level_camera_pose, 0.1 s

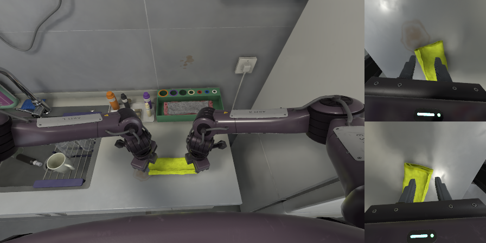R 55 698 256, -3 100 1, 34 2 -94, 40. L -136 698 260, 3 100 1, 35 -2 93, 40. Base. Camera 768, 0 83 56, 100 0 0
R514674314497600501534502406040 L466675315503600501535498593040 B500500500

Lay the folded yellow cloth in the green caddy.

R514675315496600500545502411043 L465675315504600501546498589043
